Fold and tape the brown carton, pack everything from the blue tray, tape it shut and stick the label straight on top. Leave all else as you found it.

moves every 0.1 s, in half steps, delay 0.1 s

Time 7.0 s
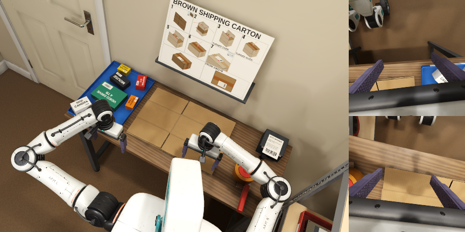C558 R554799375500600500409500541128e611741327 L456788387500600500409500541128e396743348

hold
B500500502
B500500507
B500500514
B500500522
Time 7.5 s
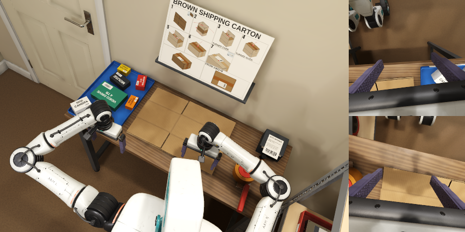C558 R552799376500600500408500540128e610741328 L455788386499600500408500540128e395743347

B500500529
L498500499 B500500536
R497500500 B500500542
B500500548
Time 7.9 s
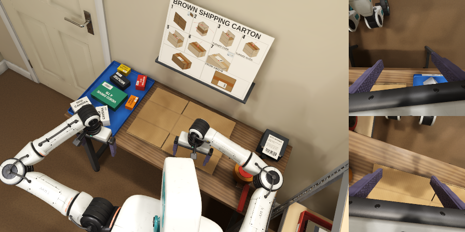C558 R542799379500600500405500531128e605741336 L444788380500600500405500531128e389743337

B500500554
L498500499 B500500559
B500500564
B500500568
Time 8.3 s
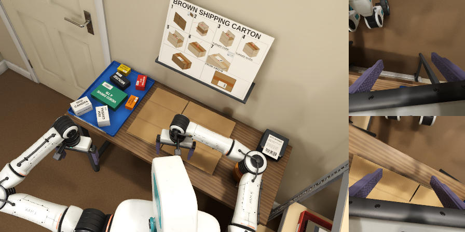C558 R523799383500600500401500514128e593741350 L426788366500600500401500514128e381744316

B500500572
B500500575
B500500578
B500500580
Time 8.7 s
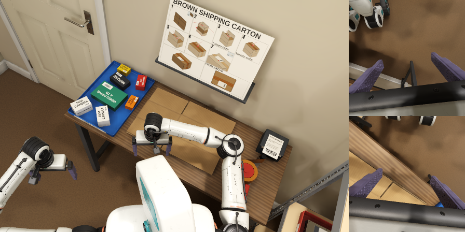C558 R498799383500600500400500491128e574741366 L407788345500600500400500491128e375744286

B500500581
B500500582
B500500582
B500500582
